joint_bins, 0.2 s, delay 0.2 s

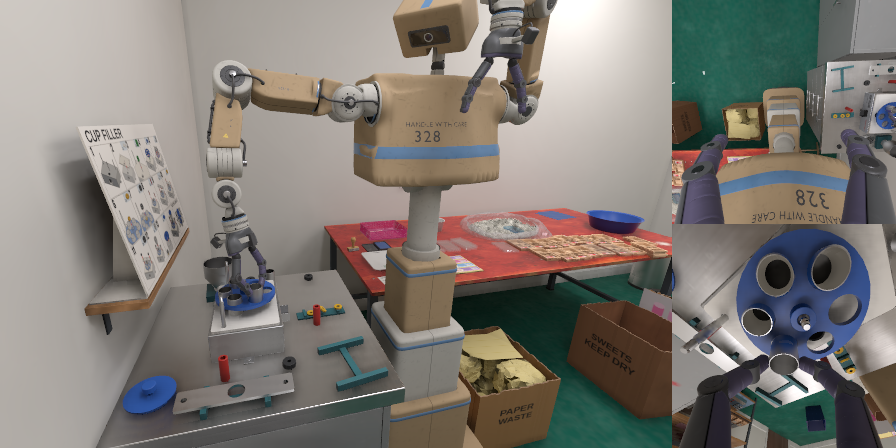R joints 2 102 -62 100 -19 13 -46, 182 -557 1018, 15 20 -97, -79 61 0, 31, tips 0 -24 146, 0 23 146. L joints 160 -13 -118 81 -44 73 -71, 283 -15 1440, 0 0 -100, 0 -100 0, 126, tips 0 75 146, 0 -74 147. Torso joints 740. Base. Camera 941 -549 1409, -92 24 -30, 25 97 0

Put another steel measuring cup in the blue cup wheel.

128 125 128 125 128 127 127 32 128 128 128 128 128 128 128 128 128 128 128 128 128 255 128 128 128 128 128 128 128 128 128 128
